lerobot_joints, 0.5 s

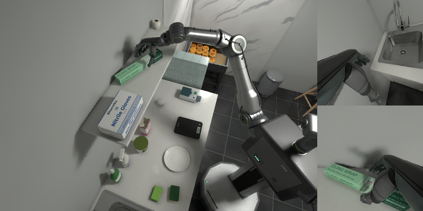R joints 1 136 70 112 -58 64, 561 -738 714, 46 8 -88, 40 -91 13, 80, tips 18 7 148, 25 105 150, 5 105 149, -15 106 145, -32 107 130. L joints 52 22 103 21 -116 19, 729 265 317, 0 0 -100, -100 0 0, 114, tips 18 13 147, 25 -124 148, 5 -124 149, -15 -125 145, -33 -123 122. Torso joints 864. Camera 796 25 1421, -22 -52 -83, -91 41 -1
{"right_j1.pos": 0.8, "right_j2.pos": 136.3, "right_j3.pos": 70.4, "right_j4.pos": 111.8, "right_j5.pos": -58.4, "right_j6.pos": 64.1, "right_grip.pos": 70, "right_thumb_x.pos": 17.7, "right_thumb_y.pos": 6.6, "right_thumb_z.pos": 148.2, "right_index_x.pos": 24.6, "right_index_y.pos": 104.8, "right_index_z.pos": 149.6, "right_middle_x.pos": 4.7, "right_middle_y.pos": 104.8, "right_middle_z.pos": 149.1, "right_ring_x.pos": -14.7, "right_ring_y.pos": 105.8, "right_ring_z.pos": 144.5, "right_little_x.pos": -32.5, "right_little_y.pos": 107.0, "right_little_z.pos": 129.6, "left_j1.pos": 52.4, "left_j2.pos": 22.5, "left_j3.pos": 102.7, "left_j4.pos": 20.8, "left_j5.pos": -115.6, "left_j6.pos": 18.5, "left_grip.pos": 100, "left_thumb_x.pos": 17.9, "left_thumb_y.pos": 12.6, "left_thumb_z.pos": 147.0, "left_index_x.pos": 25.1, "left_index_y.pos": -124.1, "left_index_z.pos": 148.4, "left_middle_x.pos": 4.8, "left_middle_y.pos": -124.5, "left_middle_z.pos": 149.1, "left_ring_x.pos": -14.9, "left_ring_y.pos": -125.3, "left_ring_z.pos": 144.6, "left_little_x.pos": -33.4, "left_little_y.pos": -122.9, "left_little_z.pos": 122.4, "t1.pos": 863.8}

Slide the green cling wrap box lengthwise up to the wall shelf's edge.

{"right_j1.pos": -5.3, "right_j2.pos": 139.0, "right_j3.pos": 68.7, "right_j4.pos": 115.5, "right_j5.pos": -59.1, "right_j6.pos": 65.4, "right_grip.pos": 71, "right_thumb_x.pos": 17.5, "right_thumb_y.pos": 6.3, "right_thumb_z.pos": 148.2, "right_index_x.pos": 24.6, "right_index_y.pos": 105.0, "right_index_z.pos": 149.6, "right_middle_x.pos": 4.7, "right_middle_y.pos": 105.0, "right_middle_z.pos": 149.1, "right_ring_x.pos": -14.7, "right_ring_y.pos": 106.5, "right_ring_z.pos": 144.5, "right_little_x.pos": -32.7, "right_little_y.pos": 107.1, "right_little_z.pos": 130.1, "left_j1.pos": 52.4, "left_j2.pos": 22.5, "left_j3.pos": 102.9, "left_j4.pos": 20.9, "left_j5.pos": -115.7, "left_j6.pos": 18.6, "left_grip.pos": 100, "left_thumb_x.pos": 17.9, "left_thumb_y.pos": 12.6, "left_thumb_z.pos": 147.0, "left_index_x.pos": 25.1, "left_index_y.pos": -124.1, "left_index_z.pos": 148.4, "left_middle_x.pos": 4.8, "left_middle_y.pos": -124.5, "left_middle_z.pos": 149.1, "left_ring_x.pos": -14.9, "left_ring_y.pos": -125.3, "left_ring_z.pos": 144.6, "left_little_x.pos": -33.4, "left_little_y.pos": -122.9, "left_little_z.pos": 122.4, "t1.pos": 863.8}
